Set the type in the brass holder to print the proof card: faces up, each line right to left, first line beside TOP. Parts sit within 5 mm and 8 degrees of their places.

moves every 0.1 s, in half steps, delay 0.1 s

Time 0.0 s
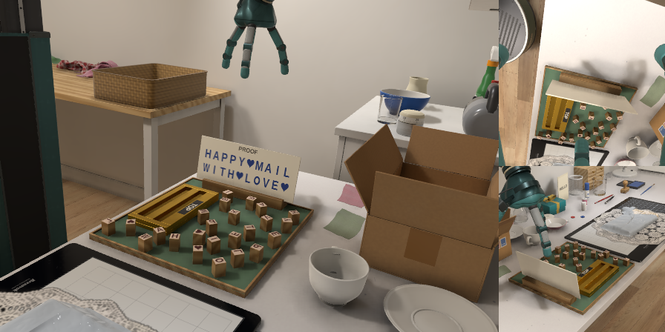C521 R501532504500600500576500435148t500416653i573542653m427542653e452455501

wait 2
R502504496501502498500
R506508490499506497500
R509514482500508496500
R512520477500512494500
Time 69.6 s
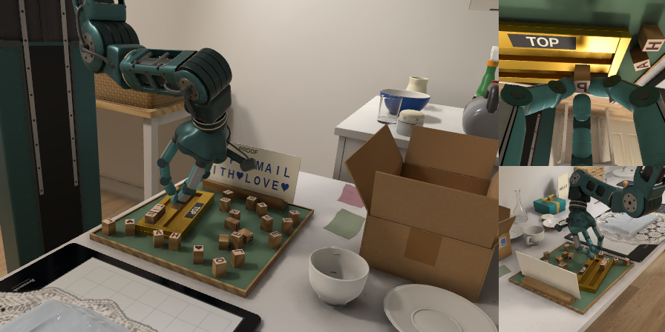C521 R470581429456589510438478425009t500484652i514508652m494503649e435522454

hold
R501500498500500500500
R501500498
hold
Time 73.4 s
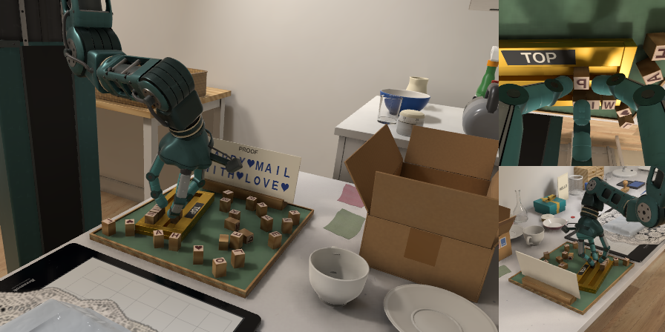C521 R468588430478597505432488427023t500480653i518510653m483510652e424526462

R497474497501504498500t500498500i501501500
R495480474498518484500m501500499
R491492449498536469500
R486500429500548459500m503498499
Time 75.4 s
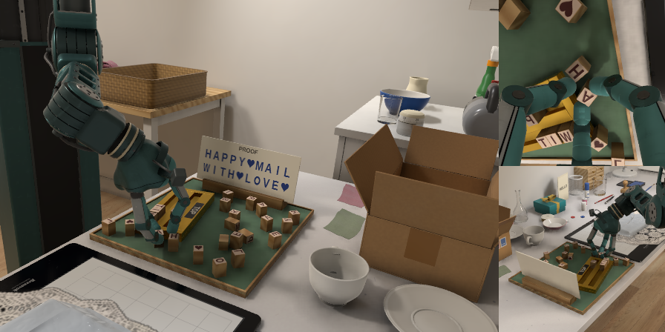C521 R467591411523597507408524469017t500485652i515509653m484509653e416527463

R500480500500498500500t500504497i491495495m508495496
R500460500496484500500t500503498
R500448504491464501500
R502462505483436504500
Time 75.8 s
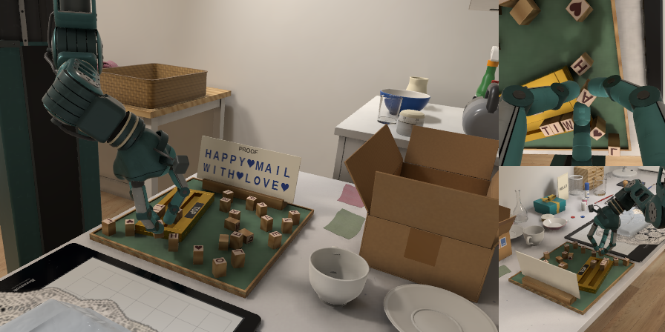C521 R467584412522597507413523457014t500489650i514508652m484509652e417526462

R503484508476416505500
R505496509465410505500
R504500510454412501500
R501500513447416498500
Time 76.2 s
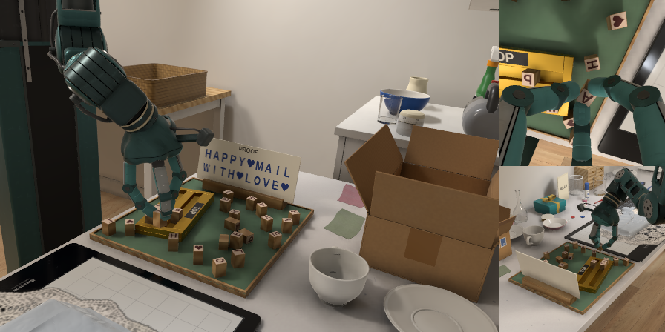C521 R468582413518598493456502410014t500489649i514508652m484509652e419526460

R501500513442418498500
R501500513445416503500
R502500512450414512500
R503500510455412520500
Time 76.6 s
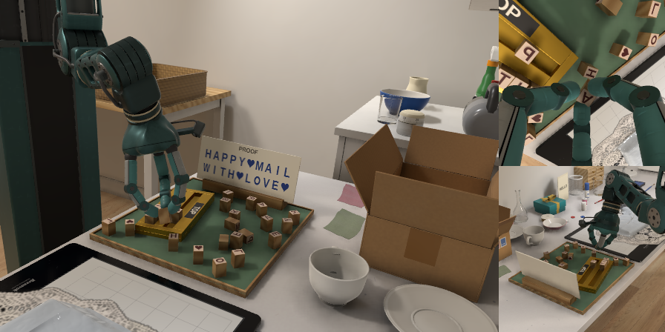C521 R468582415528591469516464408014t500489649i514508652m484509652e416527470

R503502508461410527500
R503502508466410531500
R503500510470412535500
R503498510475412540500
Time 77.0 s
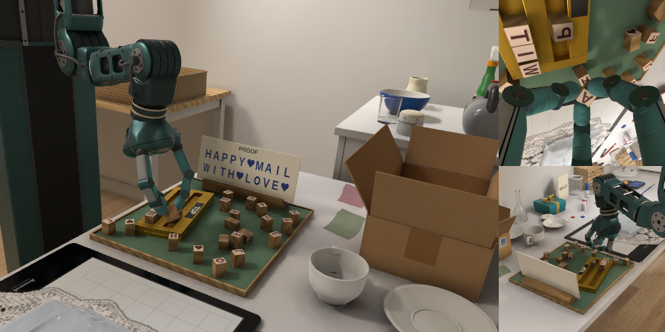C521 R469582417530589465575455451014t500489649i514508652m484509652e415527472

R503498508479412545500
R506500507487412549500
R506500507495414554500
R507500505504420560500
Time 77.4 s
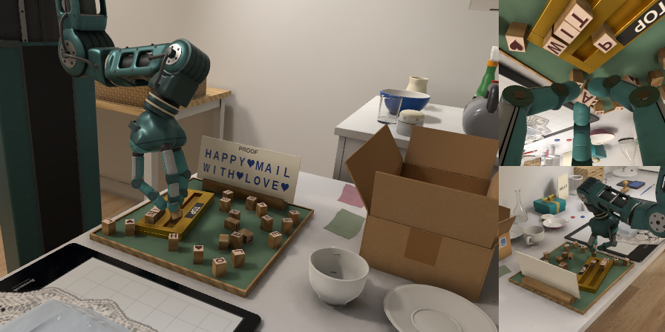C521 R469582419518594473598485514014t500489649i514508652m484509652e419527471

R507500505511424563500
R507500505517426563500
R506500507522424563500
R503500508520418551500
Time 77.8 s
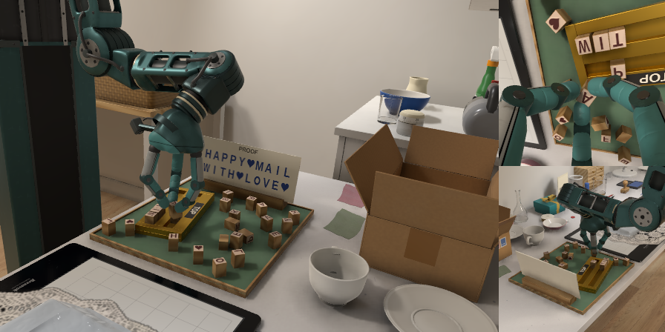C521 R470582420484598485572521566014t500489649i514508652m484509652e431525467

R503500510518412535500
R499500508514422525500
R500498506510442517500
R498500504507468509500
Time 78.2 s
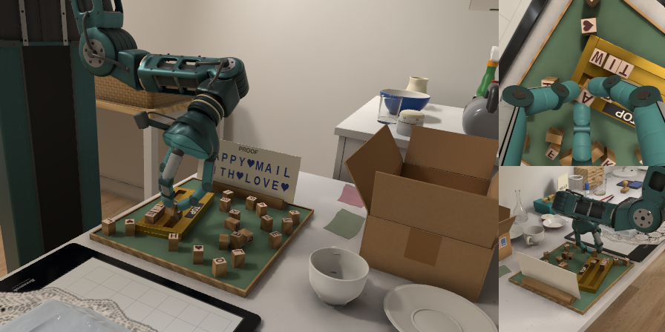C521 R470582422472594483522523595014t500489649i514508652m484509652e428526470

R502500501
hold
hold
hold
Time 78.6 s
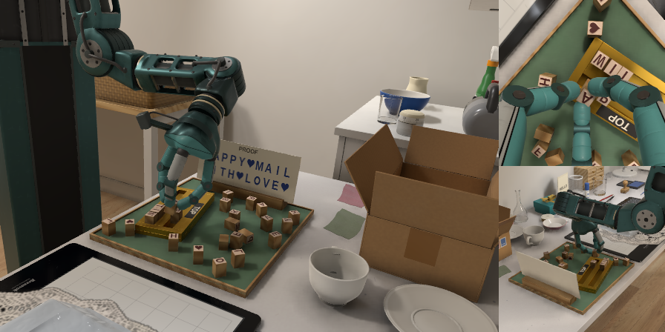C521 R470582422472594483516522596014t500489649i514508652m484509652e427526470

hold
hold
hold
hold
hold
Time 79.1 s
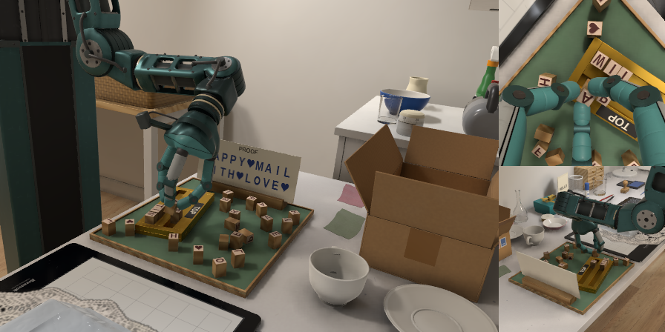C521 R470582422472594483517522596014t500489649i514508652m484509652e427526470

hold
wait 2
R500514504500504500500
R501526509498506499500
R501528509
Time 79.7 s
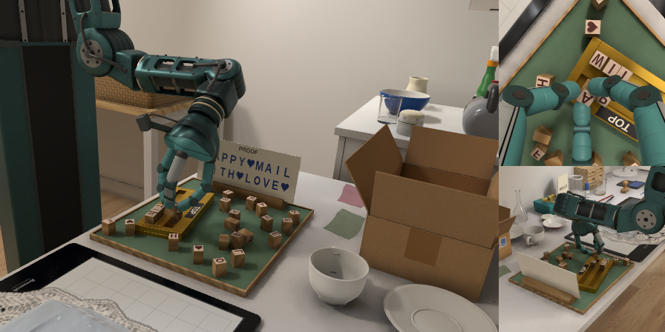C521 R470585423471594483519523596014t500489649i514508652m484509652e428526470

R502520505500502500500
R503512503
R504506500
R504502500499500497500
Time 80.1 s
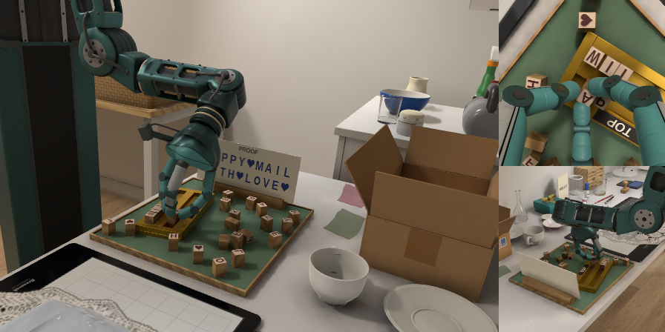C521 R471588423471594483520523595014t500489649i514508652m484509652e429526470

R504500500498500495500
R497502501496500483500
R490504503494500472500
R487504505493500469500
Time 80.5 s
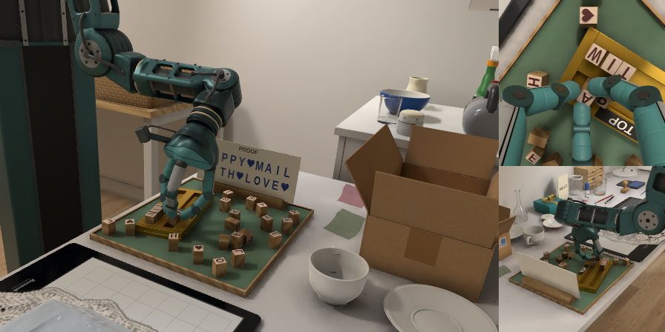C521 R470588424482597481522523595014t500489649i514508652m484509653e423527472

R489502506494500474500
R493500506497500486500i493496496
R498500504500500496500
hold
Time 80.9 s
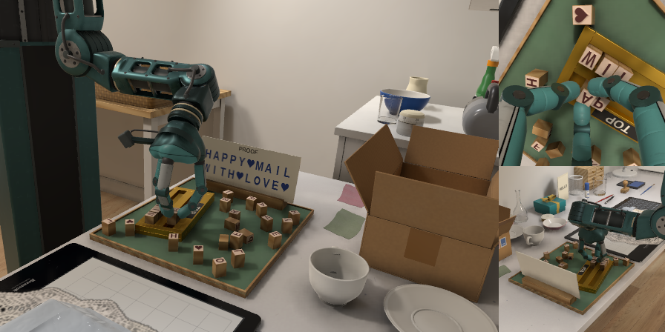C521 R470588425494597478525522594014t500489649i514508652m484509653e415528474

hold
R498500499
hold
hold
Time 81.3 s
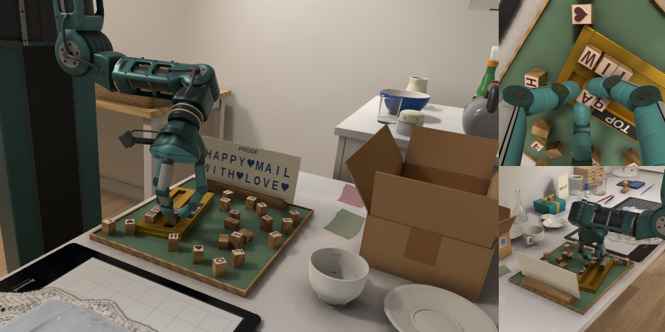C521 R470588425494597478525522594014t500489649i514508652m484509653e415528474

hold
hold
hold
hold
hold
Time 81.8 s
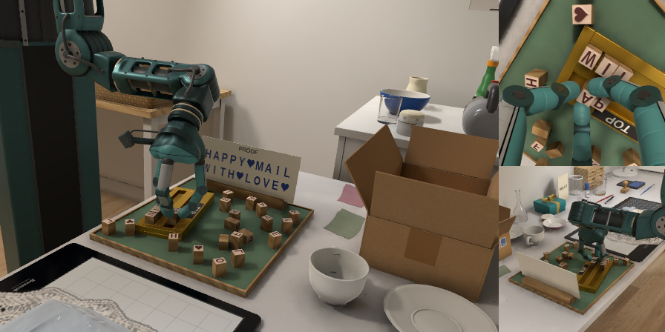C521 R470588425494597478525522594014t500489649i514508652m484509653e415528474

hold
Rt500499500i494496497m507496496
Rt500496502i498499499m504498498
R500500500500502500500t500492502i502501500m500500499
Rt500492502i504502500m498501500
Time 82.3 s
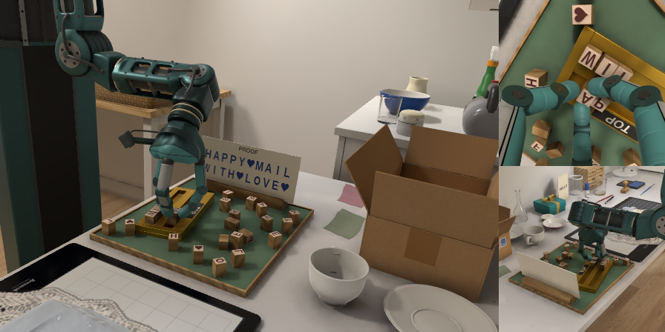C521 R469588425494597478525522594016t500486651i515508652m484510652e415528474

hold
Rt500498501i503502501
hold
Ri503502501
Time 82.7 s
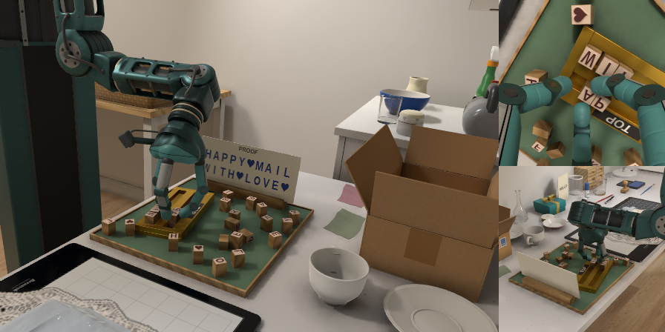C521 R470588425494597478526522594024t500480652i517510652m482510652e415528474

hold
hold
R500496500i503502501
R500488500t500499500i504502501m499500500
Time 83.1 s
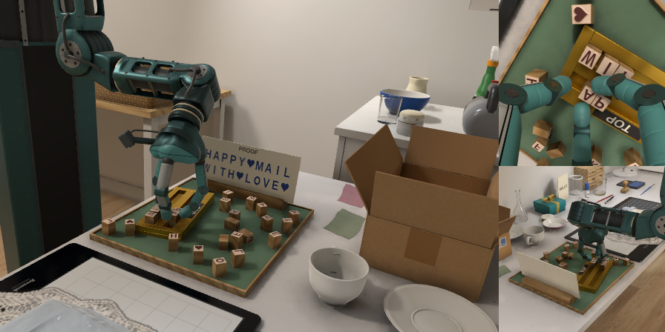C521 R470588425494597478526522594024t500480652i517510652m482510652e415528474

R500478500i504502501
R501474498501504498500i499500500m501500500
R502482486516524493500
R503492471533546488500t500501500
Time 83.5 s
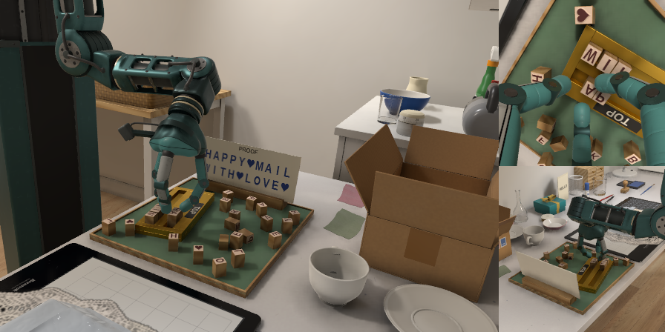C521 R469584424494598480529521593027t500479652i520512653m482511652e417527473

R505498461547564487500i498499500
R505500457553574492500
R504500454558578500500
R503502456558574506500
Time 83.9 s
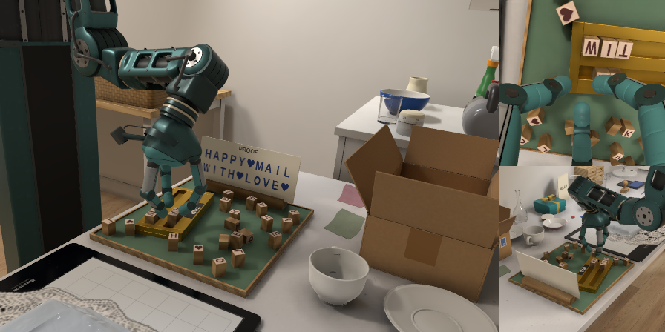C521 R471584417502599517571487569024t500480652i518510653m482510652e432523457

R504506465547558511500
R502508475535542510500
R500506489519522508500
hold
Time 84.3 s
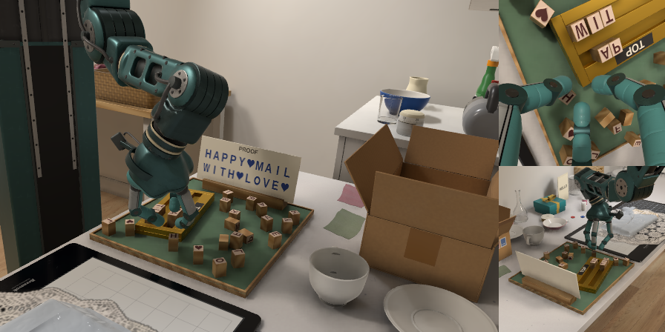C521 R471585411508589545592476530024t500480652i518510653m482510652e442513439

hold
hold
R499500493500484500500
R497502486500470500500
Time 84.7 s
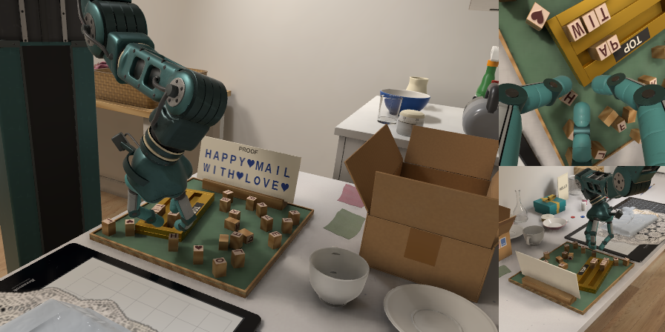C521 R471585411507588546592477530024t500480652i518510653m482510652e443513438

R498500484500464500500
R499500487500466500500
R499500491500478500500
hold
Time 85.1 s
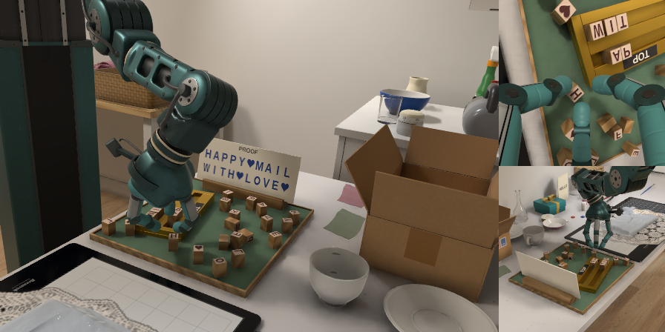C521 R471585408496588547582476552024t500480652i518510653m482510652e445511437

R500500500
hold
hold
hold
R508508512
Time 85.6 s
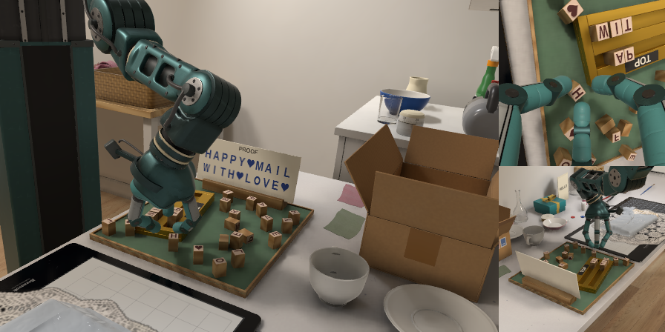C521 R471585408495588547581476553024t500480652i518510653m482510652e446511437

R516518519500498500500
R513528516
R505528504t500503500i497498500m502499500
R500520500t500505500i495497500m504498500
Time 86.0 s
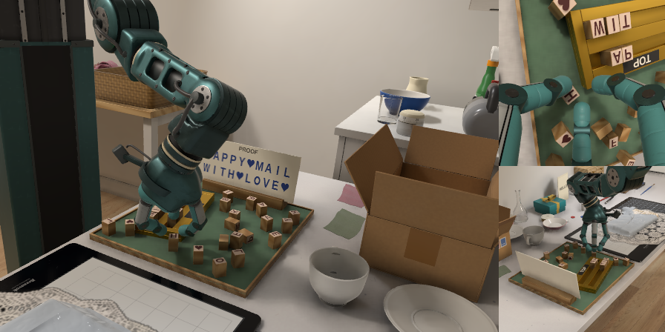C521 R473589411494588547581476554024t500480652i518510653m482510652e448509437

R501508498t500505500
R501502498t500504500i496498500m504498500
R501500498t500502499i497498498m503498498
R501492498t500505497i494496496m508496496
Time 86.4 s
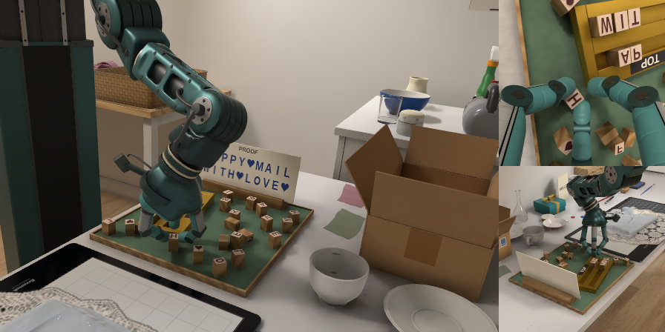C521 R473591410495588547581476554016t500484653i513507653m485509653e449509436

R500482500t500506496i494496496m508495495
R496464509497492497500t500507497i494497497m509495496
R494450519494482493500
R489456539489464489500
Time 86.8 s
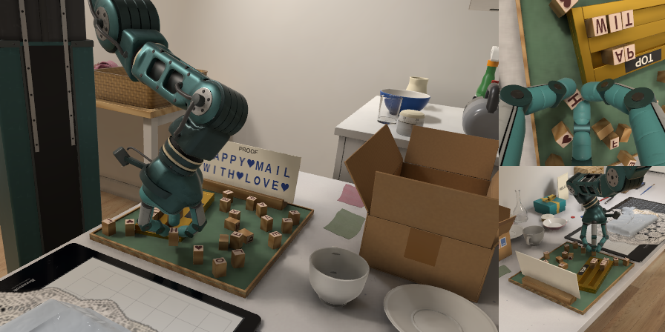C521 R473586411494589545578476557009t500484652i506503648m486508652e444514443

R484472556486448486500
R479486567485438485500
R480494570484434487500
R479500571485432489500
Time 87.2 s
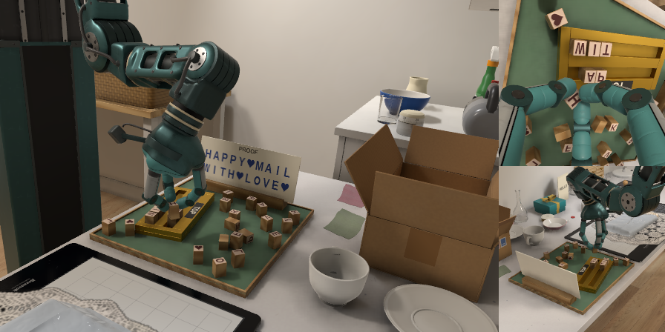C521 R469580423489594532548477585009t500484652i505503648m486508652e430525462

R478502569488430493500
R478500569489430495500
R481500568490430498500
R485504557492442499500
